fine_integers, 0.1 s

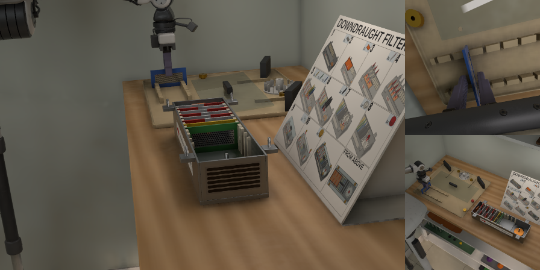R 634 308 853, 0 1 -100, -1 -100 -1, 20. Base. Camera 483 -1541 1232, 12 94 -30, 99 -15 -6
63356,30779,85317,-31326,94,-22,1988,0,0,0

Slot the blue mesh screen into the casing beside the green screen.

63351,30780,85346,-31324,96,-23,0,-1,-1,0
